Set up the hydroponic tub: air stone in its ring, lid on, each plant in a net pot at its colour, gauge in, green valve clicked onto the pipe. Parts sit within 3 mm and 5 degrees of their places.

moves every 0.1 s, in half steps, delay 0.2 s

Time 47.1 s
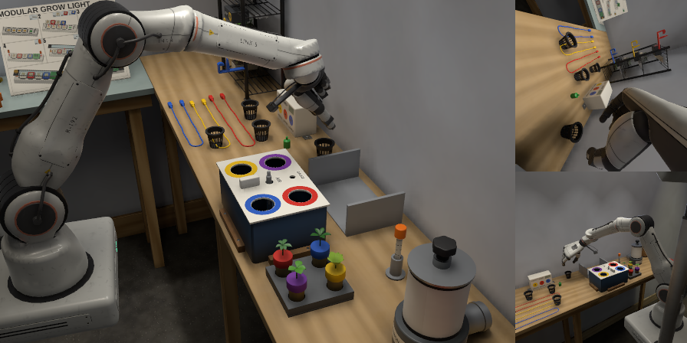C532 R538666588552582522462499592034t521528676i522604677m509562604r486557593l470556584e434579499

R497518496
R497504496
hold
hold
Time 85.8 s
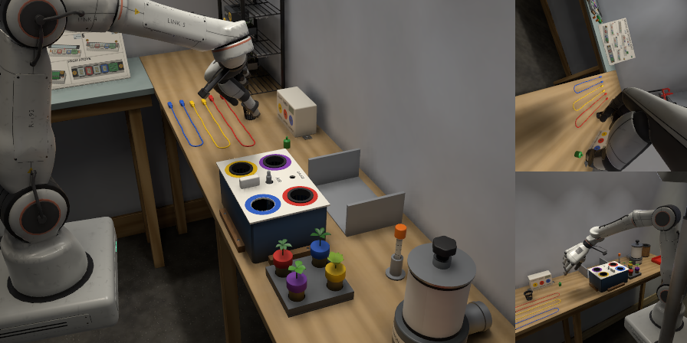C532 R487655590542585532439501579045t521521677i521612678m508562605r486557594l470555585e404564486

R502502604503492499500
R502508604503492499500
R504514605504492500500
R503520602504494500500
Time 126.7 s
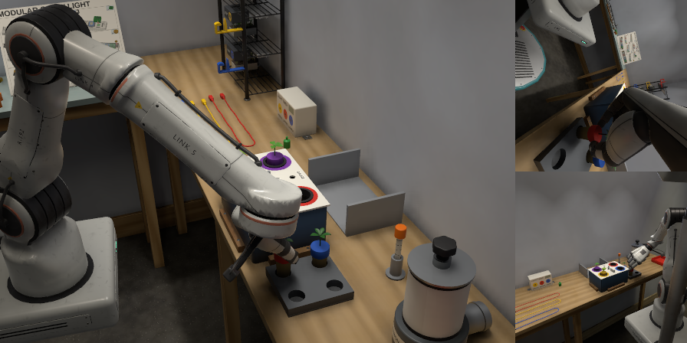C532 R507675468545584531443500582018t521538677i521592678m509562599r486557588l470557579e418568461

R508406536500520500500
R508406539500520500500m500500496r499501496l500501497
R512420545500522500500m500500496l500501497
R513442555503528499500
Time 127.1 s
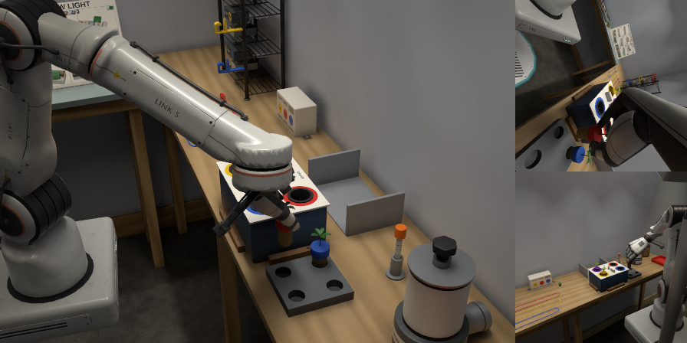C532 R509656474548584525453501588018t521537677i521592678m509562594r486558584l470558576e406564467

R516466563503532499500m500501497r500502498l500501498
R515486568501534498500
R516498570501534498500
R518502571501536498500
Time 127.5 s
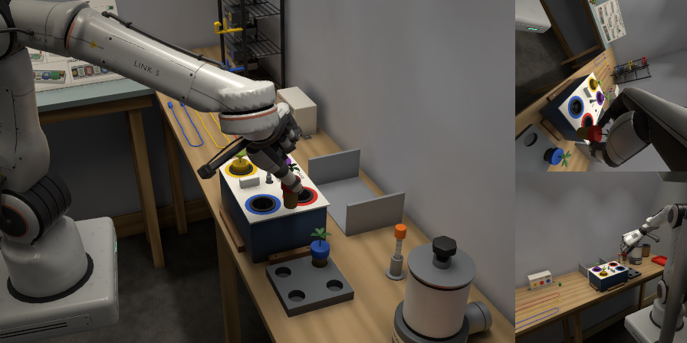C532 R512645485551584516470500595019t521537676i521592678m510563590r486559581l469559573e397563471

R516504563501532498500
R512504550500526496500
R506510531500516496500
R501520514501508498500
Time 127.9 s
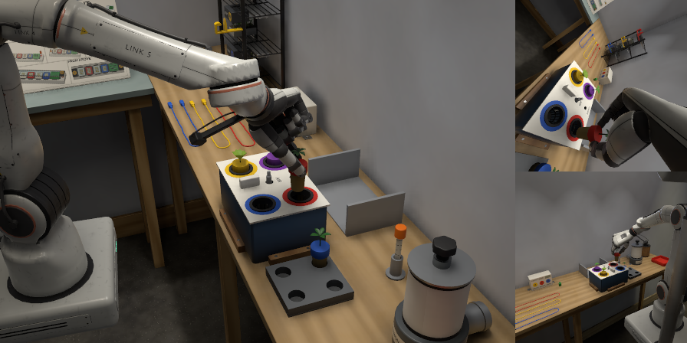C532 R516645499553585502496500600019t521537676i521592678m510563589r486560580l469559572e388562474

R500520504
R500510500
hold
hold
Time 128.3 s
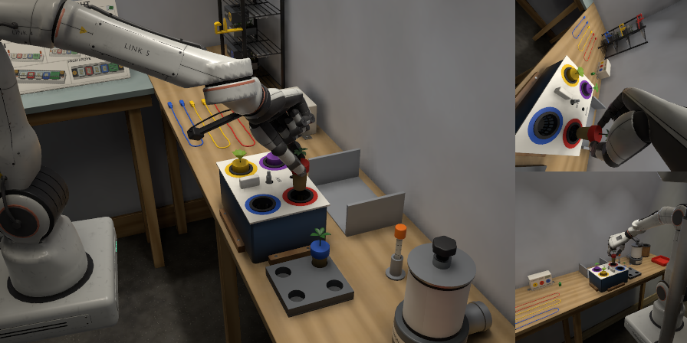C532 R517649503554584497505501600019t521537676i521592678m510563589r486560580l469559572e387562474

hold
hold
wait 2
R500512500
R502526501498500499500
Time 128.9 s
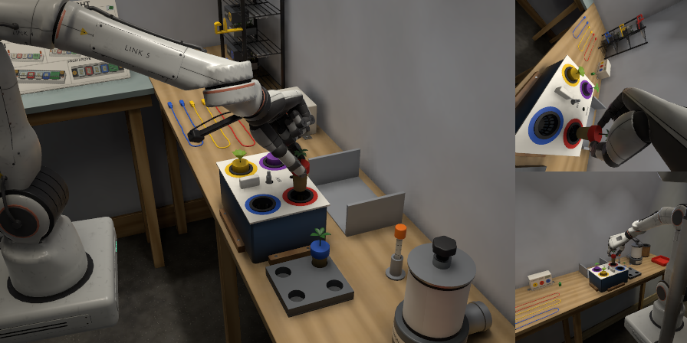C532 R517649503554584497504500600019t521537676i521592678m510563589r486560580l469559572e387562474

R502534501
R498536499
R498538499
R498536499
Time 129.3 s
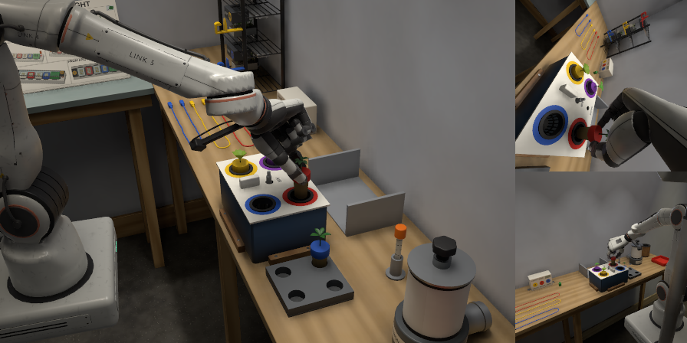C532 R518655504554584497504501600019t521537676i521592678m510563589r486560580l469559572e389562474

R498534499
R498530499
R498518499
hold
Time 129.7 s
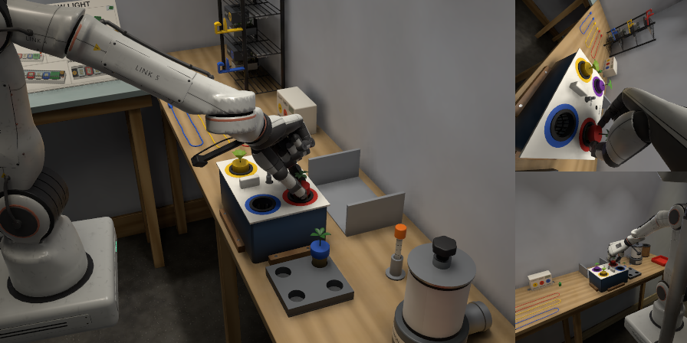C532 R518663504554584497504501600019t521537676i521592678m510563589r486560580l469559572e392562474

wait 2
Rt501506499i501494499r500501499
Rt500502500i500498500r500501500
Rt500499500i500501500r500499500
Rt500499500i500501500r500499500
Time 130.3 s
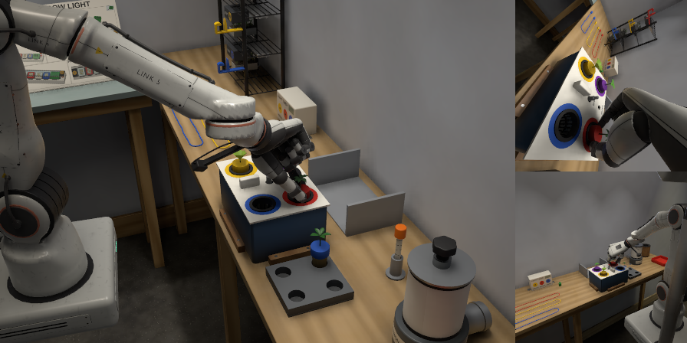C532 R517664504555584497504501600019t521537676i521592678m510563589r486560580l469559572e393562474

Rt500498500i500502500
Rt500498500i500502500
Rt500495500i500506500m500499503r500500502l500499502
Rt500496500m500499508r500499505
Rt501499500m500499508l501497507
Ri500501499m499500509r500498509l501499504
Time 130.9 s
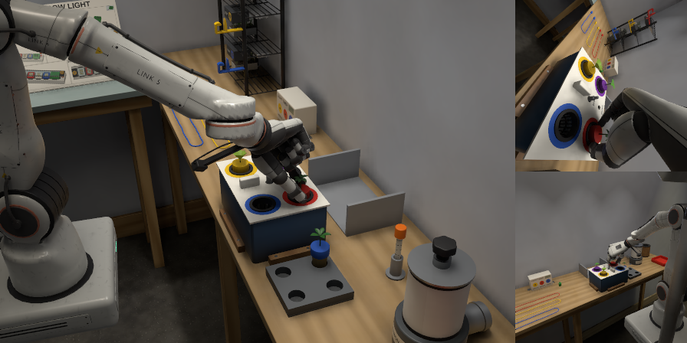C532 R517664504555584497504501600025t521534677i521596679m510563590r486560580l469559572e393562474

Rm499500503l501498507
Rm500500503r500499506l501499506
Rm500500503
Rr500500503
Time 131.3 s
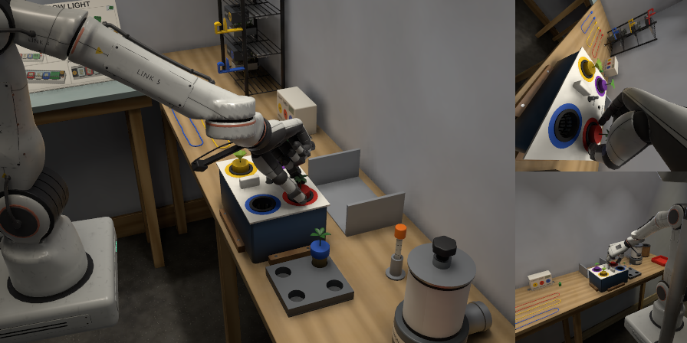C532 R517664504555584497504501600027t521533677i521600678m509562600r486557590l469556580e393562474

Rm500500503l500500501
R498496499t500497500i500503500m500500503
R498482499m500500503
R498468499i500502500
R500458491500496500500
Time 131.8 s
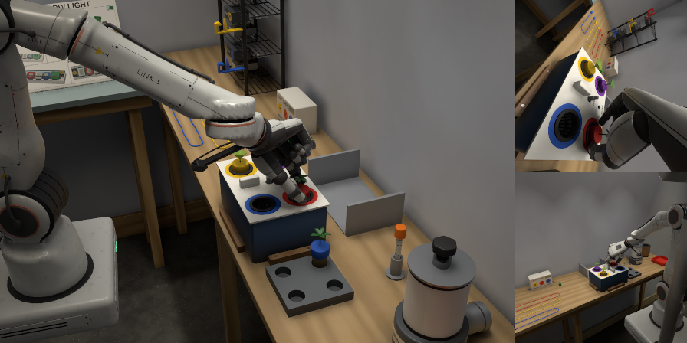C532 R517664504555584497504501600028t521532677i521601678m509561603r486557594l469556584e393562474

R505456482500490500500
R508468468500484500500
R511484458502478501500
R515494447502472501500
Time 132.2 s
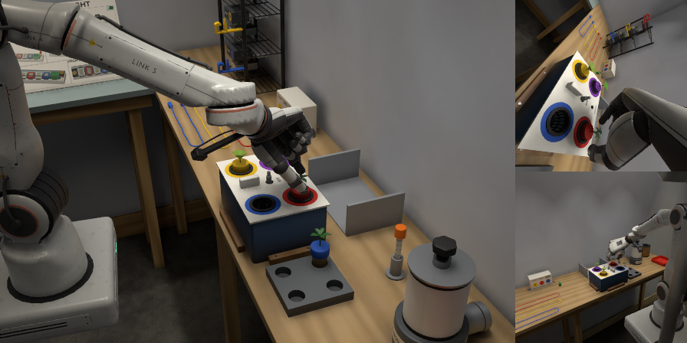C532 R518655501555583500499501600031t521530677i521603678m509562605r486557594l469556584e392562474

R517500439502468501500
R517504439501468503500
R517508439499468502500
R518522437500466500500
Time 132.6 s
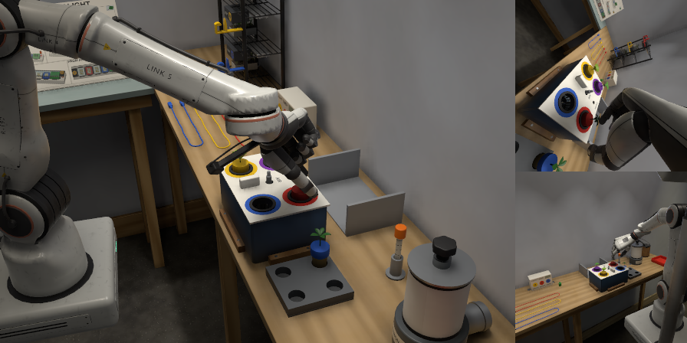C532 R520654492554583511480500598031t521530677i521603678m509562605r486557594l469556584e401563471

R518536437500468500500
R514546449499476502500
R510546465499482502500
R504542484
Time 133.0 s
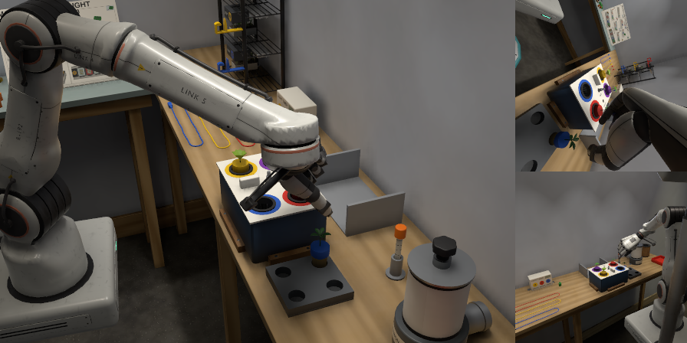C532 R524658479550584524457500590031t521530677i521603678m509562605r486557594l469556584e418568465

R500534496
R496518500
hold
R498498499
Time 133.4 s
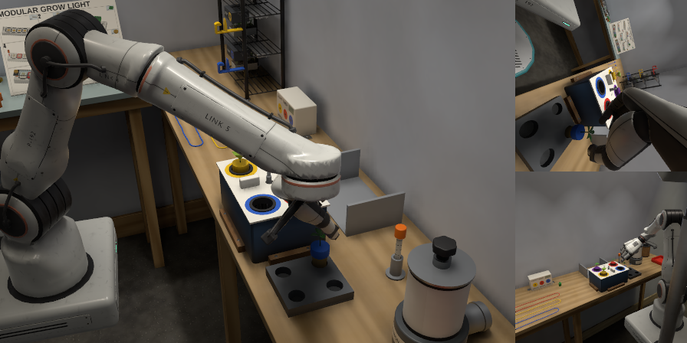C532 R526668474547584528450500586031t521530677i521603678m509562605r486557594l469556584e426572461

R498498499500500500500
hold
hold
hold
R499516502
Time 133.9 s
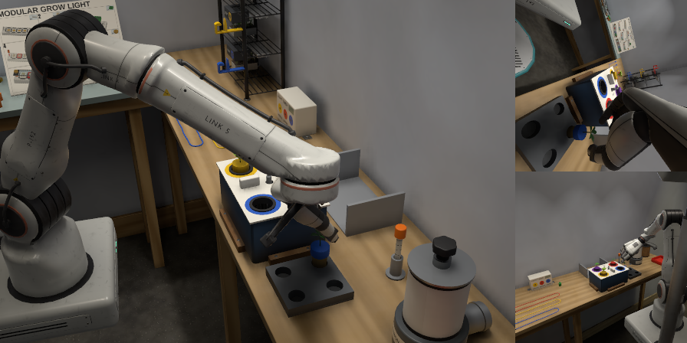C532 R526668474547584527450500586031t521530677i521603678m509562605r486557594l469556584e426572461

R500534504
R500544504
R499540502501500498500
R497536501
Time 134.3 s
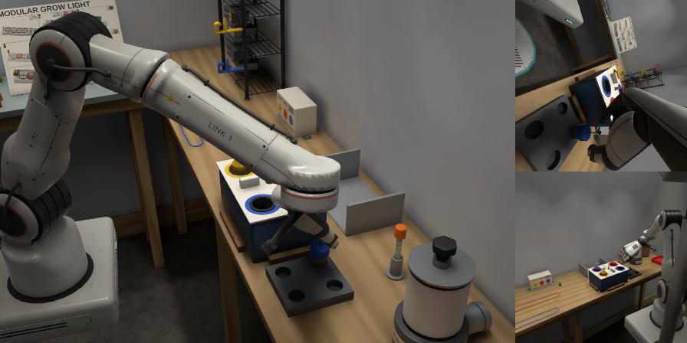C532 R526673475547584527450500586031t521530677i521603678m509562605r486557594l469556584e428573461

R497530501
R497516501
R497504501
hold
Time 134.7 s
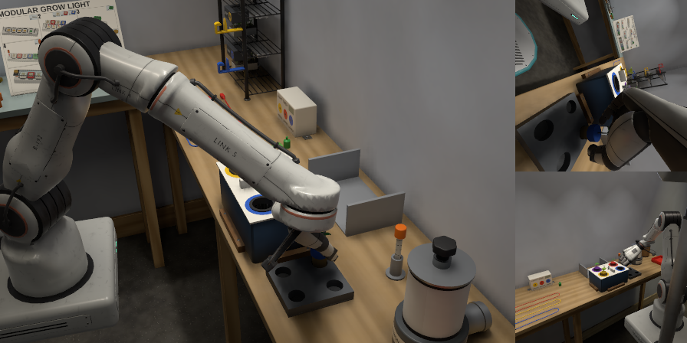C532 R526681475547584528450500586031t521530677i521603678m509562605r486557594l469556584e431575460

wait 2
Rt500506500i500496500
hold
Ri500496500
Rt500504500i500496500
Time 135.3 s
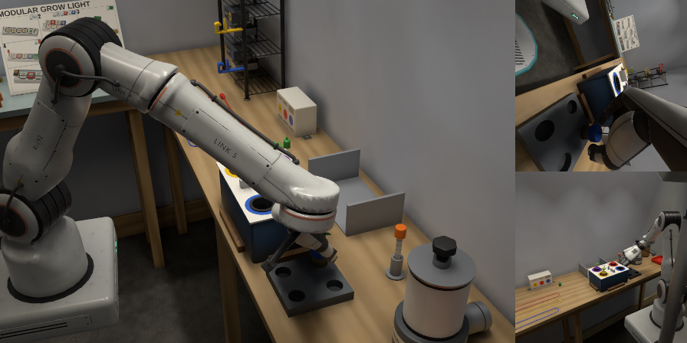C532 R526681475547584528450500586026t521534677i522601678m509562605r486557594l469556584e431575460

Rt500504500i500496500
Rt500504500i500496500
Rt500504500i500496500
Rt500504500i500496500
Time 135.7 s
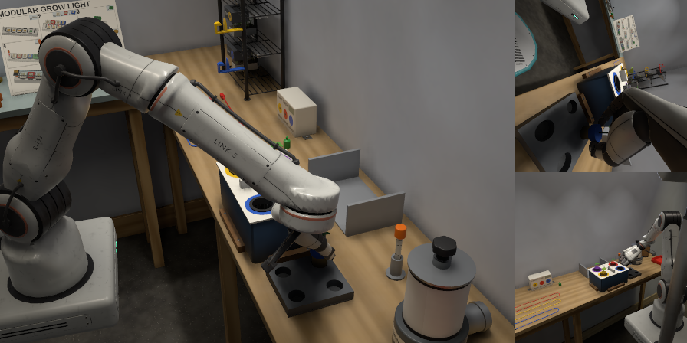C532 R526681475547584528450500586019t521539677i522597678m509562605r486557594l469556584e431575460

Rt500502499i500498499
Rt500505498i500495498m500500497r500500497l501500498
Rt500507498i500494498m500499495r500500496l501501496
Rr500500496
R498488499m500500495r500500496l501501496
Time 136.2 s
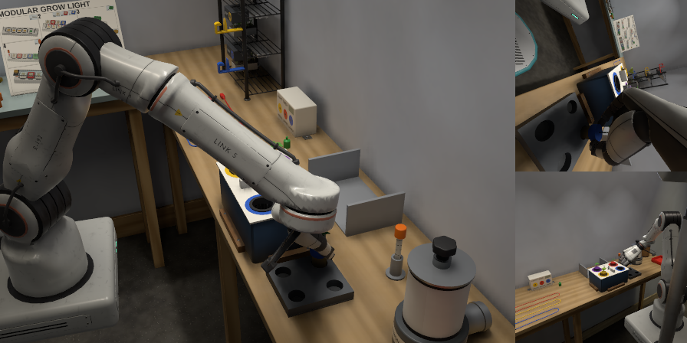C532 R526681475547584528450500586018t521540676i522596678m509562605r486557593l470556584e431575460

R498472499t501506499m500500495r500500496l501501497
R497454501r500500496l501501497
R495442504m500500496r499501496l500501497
R488426509500502500500m500500496r499501496l500500497
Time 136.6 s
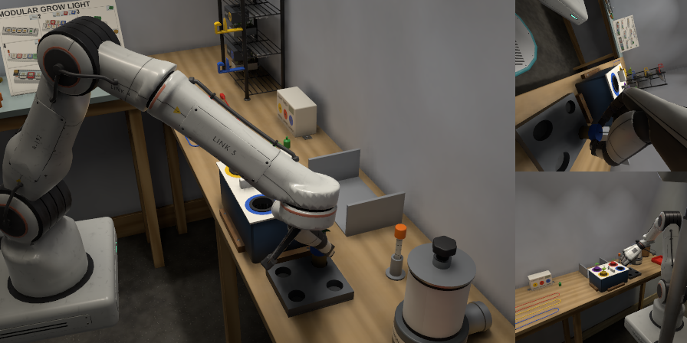C532 R526679475547584528450500586017t521540676i521595677m509561598r486557587l470557579e430574460

R477412517500508500500m500500496r500501496l500501497
R467404523500510500500m500501496r500501497l500501497
R466406525500510500500
R460422531500512500500m500502498r499502498l500501498
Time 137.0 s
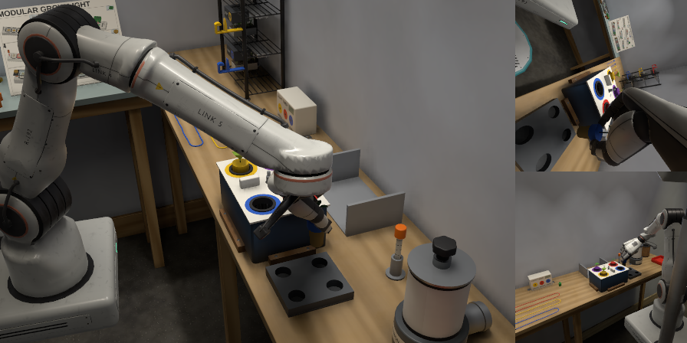C532 R523663477548584526452500588017t522540676i521595677m509561593r486558583l470558575e421569463

R448446540502516501500
R434468550502520501500
R423488558500524500500m500501499r500502499
R427502554500522500500
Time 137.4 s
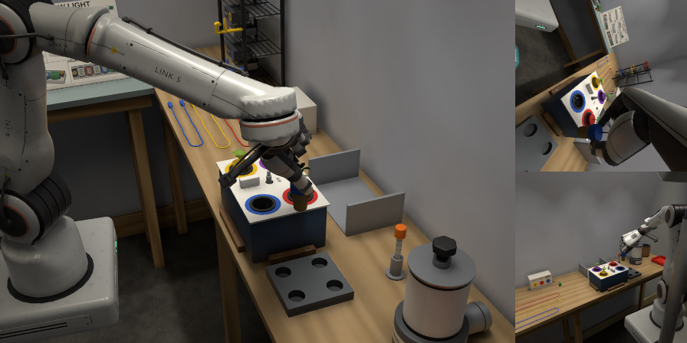C532 R514647484551584521462500592018t522540676i521595677m509563590r486559580l469560572e403564469

R440506543502518501500
R463510525502512501500
R482518513
R493518505
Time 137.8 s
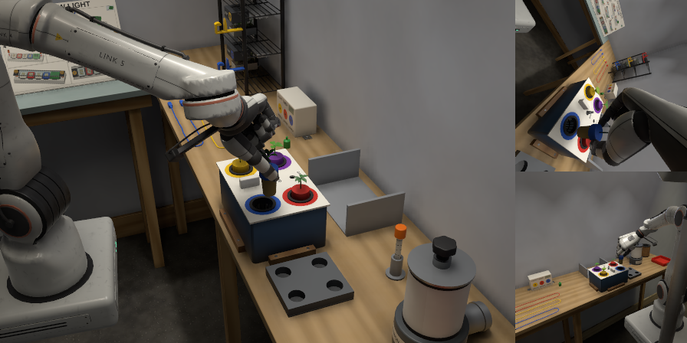C532 R500646495554584512478501598018t522540676i521595677m509564589r486561579l469560572e380562475

R497510501
hold
Rt499506498i501494499
hold
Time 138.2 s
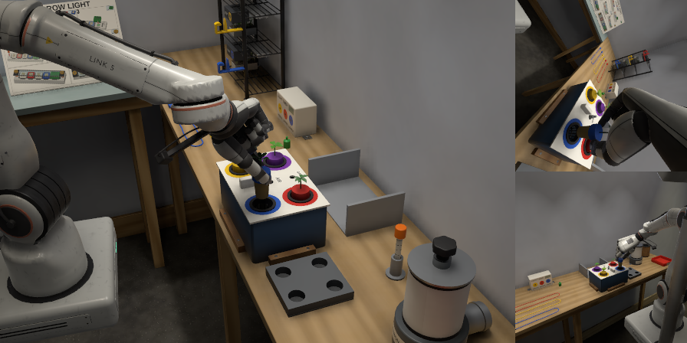C532 R497649496554584511480500598018t522540676i521595677m509564589r486561579l469560572e377563476

hold
hold
hold
hold
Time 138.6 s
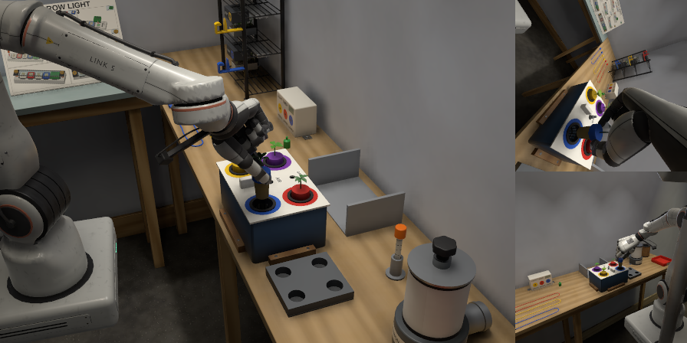C532 R497649496553584511480500598018t520540676i521595677m509564589r486561579l469560572e377563476

R502512496502500501500
R503524495504500502500
R501532494504500502500
R500534496
R499538497
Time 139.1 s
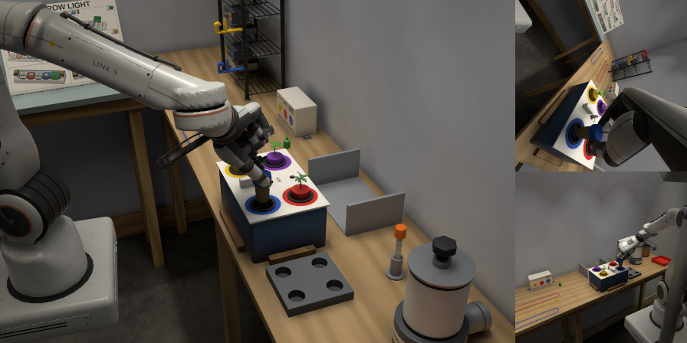C532 R498652496553584512480499598018t520540676i521595677m509564589r486561579l469560572e379563475

R498536499
R498534499
R500528500
R497518501
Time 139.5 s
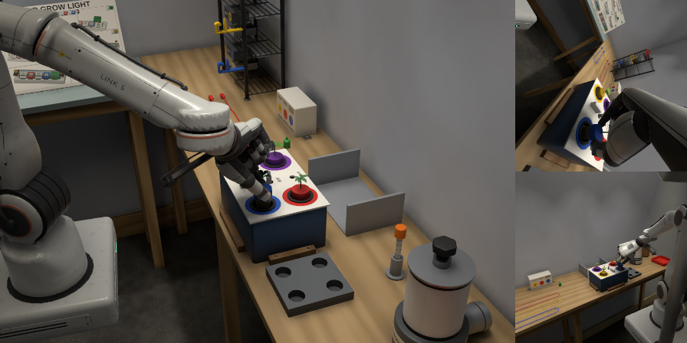C532 R498660496552584513480498598018t520540676i521595677m509564589r486561579l469560572e383562475

R497506501
hold
Rt501506499
hold
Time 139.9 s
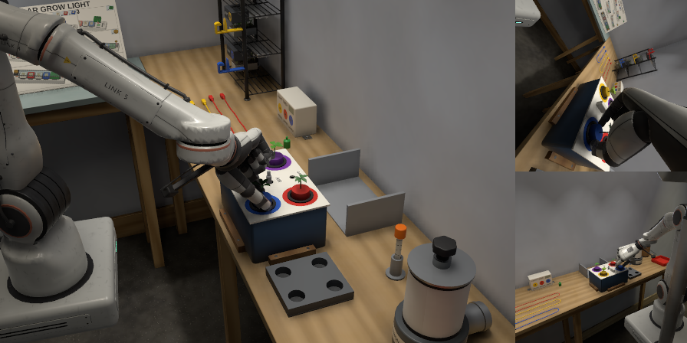C532 R498665496552584513480498598018t520540676i521595677m509564589r486561579l469560572e385562474

hold
Rt500503500i500497500
Rt499500500i500501500
Rt500499500
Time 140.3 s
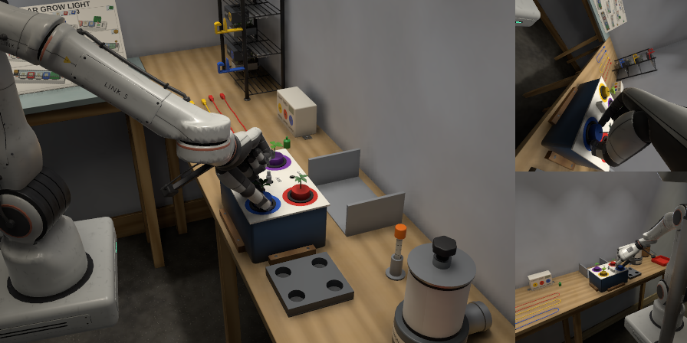C532 R498664496552584513480498598018t521540676i521595677m509564589r486561579l469560572e385562474

Rt500498500i500502500
Rt500498500i500502500
hold
Rt500497500m500499503r500499502l500499502
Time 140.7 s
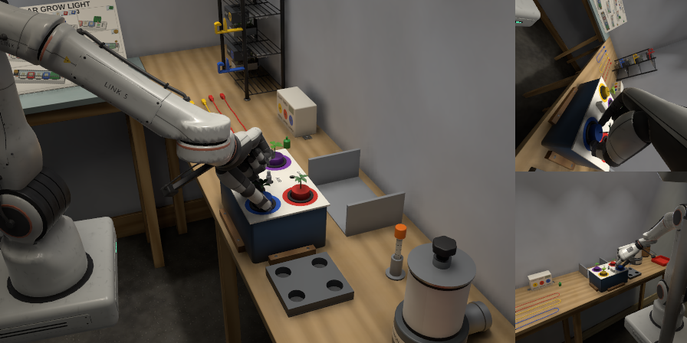C532 R498664496552584513480498598021t520539676i521597678m509564589r486561579l469560572e385562474

Rt501496500m500498509r500498506l500498505
Ri500501500m500497511r500498505l501496506
Rm500499510r500498509l501498507
Rt500499500m500500503r500500505l500500505
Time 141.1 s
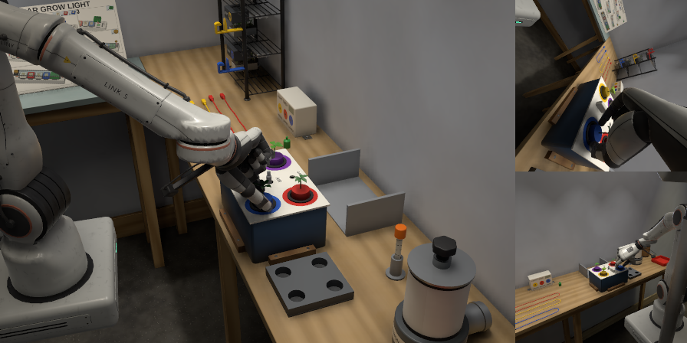C532 R498664496552584513480498598024t521535676i521599678m509562595r486559583l469558575e385562474

Rm499500503r500501505l500500504
Rm499500503r500500503
Rl501500502
Rm500501503r500499502l501500502
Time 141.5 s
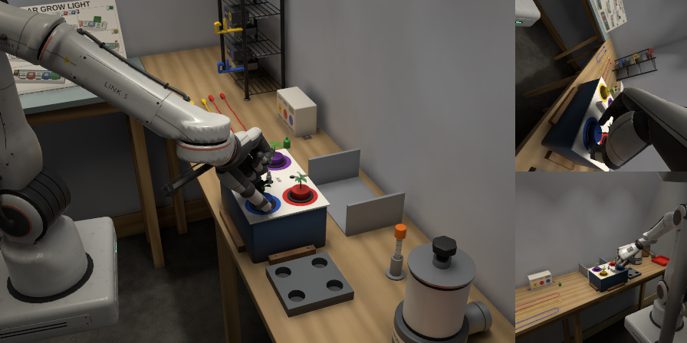C532 R498664496552584513480498598026t521534676i521600678m509561601r486559590l469557581e385562474

R500488500t500497500i500502500r500499502
R500470500l501499501
R504452497
R509442496
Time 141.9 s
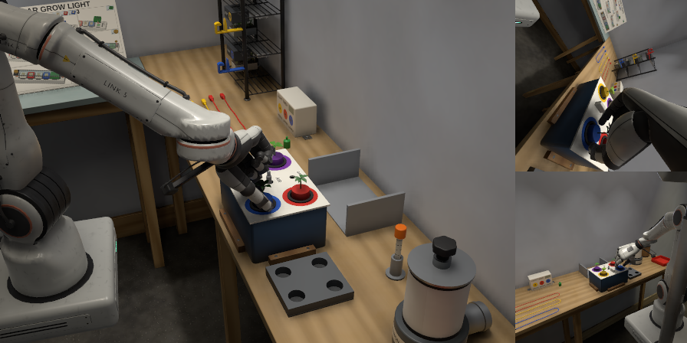C532 R498663496553584513480498598028t521532676i522602678m509562605r486558593l470556584e385562474

R525448491500504500500
R545468484500512500500
R565486476500516500500
R584496471499518497500
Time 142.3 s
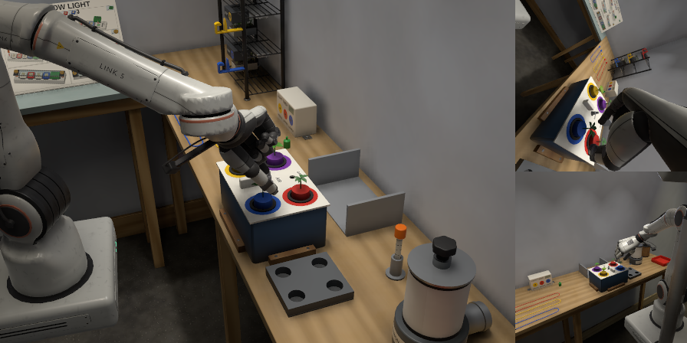C532 R502652494553584511482498598030t521531676i522602678m509562605r486557594l470555584e382562475

R593500467497520496500
R596500466497522496500
R596500466497522496500
R597500464498522495500
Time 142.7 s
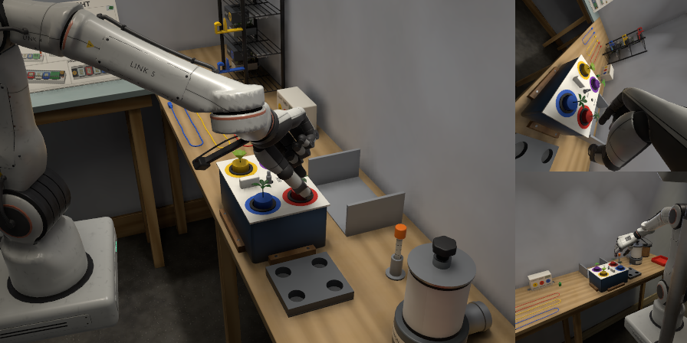C532 R523651487554584502498499600030t521531676i522602678m509562605r486557594l470555584e397563472

R599500465498522495500
R596502466498520495500
R592504468498520495500
R590506469498520495500
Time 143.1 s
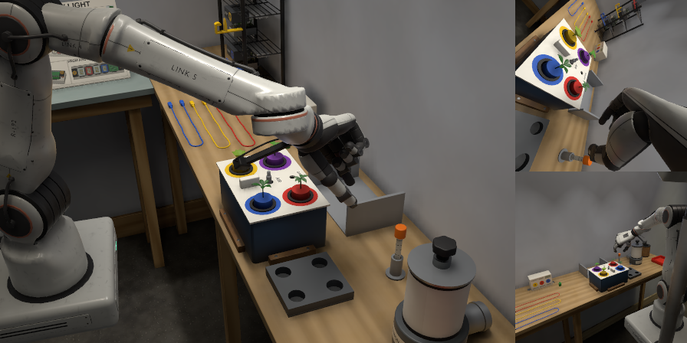C532 R545651479555583493514499599030t521531676i522602678m509562605r486557594l470555584e413566469

R575508475497516496500
R556510481497512496500
R532514488498508495500
R512522495
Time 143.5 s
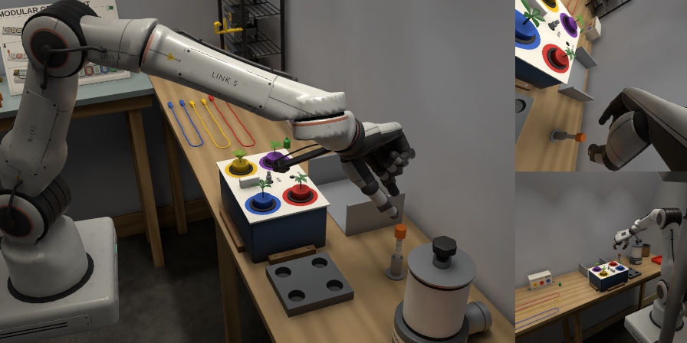C532 R561653473554583486525500597030t521531676i522602678m509562605r486557594l470555584e423570467

R500522500
R497512501
hold
hold
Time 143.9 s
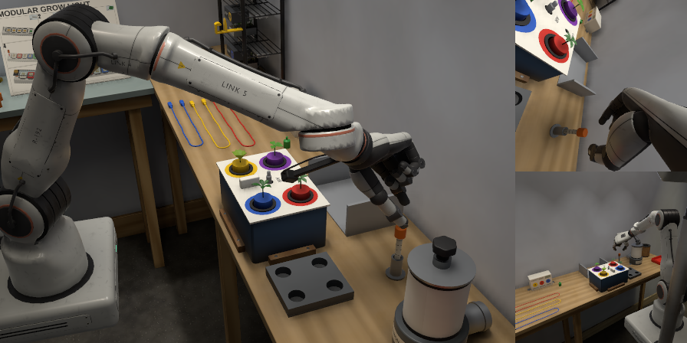C532 R564658472555582485527500596030t521531676i522602678m509562605r486557594l470555584e427571467

hold
hold
R501512498t501504500i500496500
R503526499
R501536498t501500500i499500500
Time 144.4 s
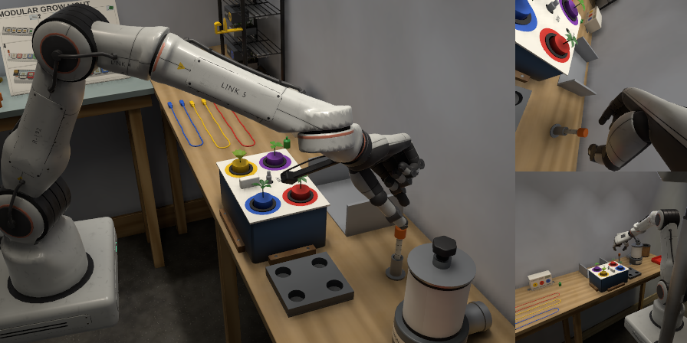C532 R564658472555582484527500596030t521531676i522602678m509562605r486557594l470555584e427571467

R500536500t500503500i500497500m500500499r500500499l500500499
R498532499t500501500i500499500m500500501r499500500l500500501
R496526500i500498500m499500500l500501500
R496514500t500505499i500494499m500500497r500500497l500501498
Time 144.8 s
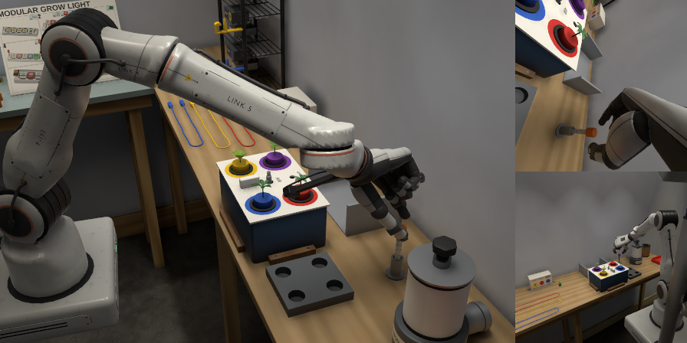C532 R565666472555582484527500596025t522534676i522600678m509562605r486557593l470555584e430573466

Rt500501500i500499500m500501500r501500500l501500500
Rt500504499i500496499m500500499r500500499l501500499
Rt499497501i499502501m500500503r500500502l500499502
Rm500500502
Rt500497501
Rt500499500
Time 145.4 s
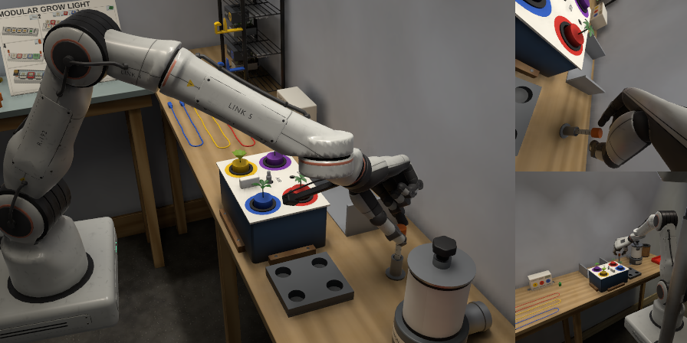C532 R564669472555582484527500596024t521535677i521599679m509561605r486557594l469555585e430574466

hold
Rt500504500i500495499
Rt500505500i500493499
Rt500505500
Rt500504500i500495500
Rt500504500i500496500
Rt500504500i500496500
